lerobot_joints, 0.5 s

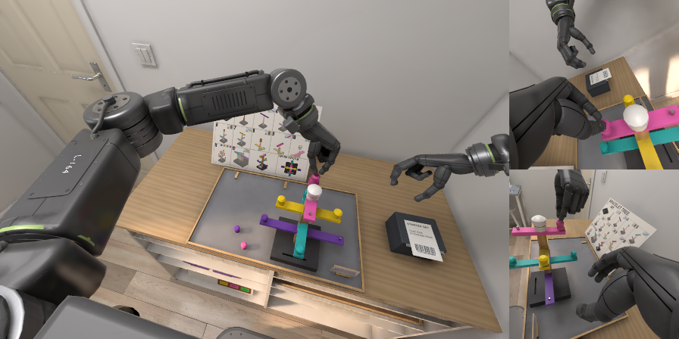R joints 104 64 -112 90 141 -60 -31, 494 -240 298, -38 32 -87, 65 76 0, 41, tips 12 12 104, 20 66 105, 6 66 105, -8 34 55, -18 33 50. L joints 88 25 -83 90 108 -64 -10, 483 -41 318, -25 -4 -97, -24 97 3, 0, tips 13 -32 105, 14 -47 106, 5 -36 62, -8 -34 55, -18 -33 50. Torso joints 806. Base. Camera 131 19 675, 65 17 -74, 26 -97 0
{"right_j1.pos": 103.8, "right_j2.pos": 63.5, "right_j3.pos": -112.2, "right_j4.pos": 90.5, "right_j5.pos": 140.8, "right_j6.pos": -60.0, "right_j7.pos": -30.7, "right_grip.pos": 51, "right_thumb_x.pos": 12.3, "right_thumb_y.pos": 12.3, "right_thumb_z.pos": 104.3, "right_index_x.pos": 20.4, "right_index_y.pos": 66.1, "right_index_z.pos": 104.9, "right_middle_x.pos": 5.6, "right_middle_y.pos": 66.0, "right_middle_z.pos": 104.7, "right_ring_x.pos": -8.0, "right_ring_y.pos": 34.1, "right_ring_z.pos": 55.5, "right_little_x.pos": -17.7, "right_little_y.pos": 33.1, "right_little_z.pos": 50.0, "left_j1.pos": 88.0, "left_j2.pos": 24.7, "left_j3.pos": -83.0, "left_j4.pos": 89.6, "left_j5.pos": 108.3, "left_j6.pos": -63.7, "left_j7.pos": -9.9, "left_grip.pos": 0, "left_thumb_x.pos": 12.9, "left_thumb_y.pos": -32.1, "left_thumb_z.pos": 104.6, "left_index_x.pos": 13.5, "left_index_y.pos": -46.8, "left_index_z.pos": 105.6, "left_middle_x.pos": 5.0, "left_middle_y.pos": -36.3, "left_middle_z.pos": 62.5, "left_ring_x.pos": -8.4, "left_ring_y.pos": -33.6, "left_ring_z.pos": 55.5, "left_little_x.pos": -17.8, "left_little_y.pos": -32.9, "left_little_z.pos": 50.0, "t1.pos": 805.7, "forward.pos": 0.0, "left.pos": 0.0, "turn_left.pos": 0.0}

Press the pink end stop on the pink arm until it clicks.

{"right_j1.pos": 103.7, "right_j2.pos": 63.4, "right_j3.pos": -112.2, "right_j4.pos": 90.2, "right_j5.pos": 140.9, "right_j6.pos": -60.1, "right_j7.pos": -30.8, "right_grip.pos": 51, "right_thumb_x.pos": 12.4, "right_thumb_y.pos": 11.8, "right_thumb_z.pos": 104.1, "right_index_x.pos": 20.5, "right_index_y.pos": 66.1, "right_index_z.pos": 105.0, "right_middle_x.pos": 5.4, "right_middle_y.pos": 66.6, "right_middle_z.pos": 104.7, "right_ring_x.pos": -8.0, "right_ring_y.pos": 34.1, "right_ring_z.pos": 55.5, "right_little_x.pos": -17.2, "right_little_y.pos": 33.2, "right_little_z.pos": 49.6, "left_j1.pos": 86.8, "left_j2.pos": 24.6, "left_j3.pos": -83.4, "left_j4.pos": 89.4, "left_j5.pos": 107.5, "left_j6.pos": -62.9, "left_j7.pos": -10.4, "left_grip.pos": 0, "left_thumb_x.pos": 12.9, "left_thumb_y.pos": -41.7, "left_thumb_z.pos": 102.2, "left_index_x.pos": 15.0, "left_index_y.pos": -36.3, "left_index_z.pos": 103.2, "left_middle_x.pos": 5.0, "left_middle_y.pos": -36.3, "left_middle_z.pos": 59.5, "left_ring_x.pos": -8.4, "left_ring_y.pos": -33.6, "left_ring_z.pos": 52.5, "left_little_x.pos": -17.8, "left_little_y.pos": -32.9, "left_little_z.pos": 48.5, "t1.pos": 805.6, "forward.pos": -0.1, "left.pos": -0.2, "turn_left.pos": 0.0}
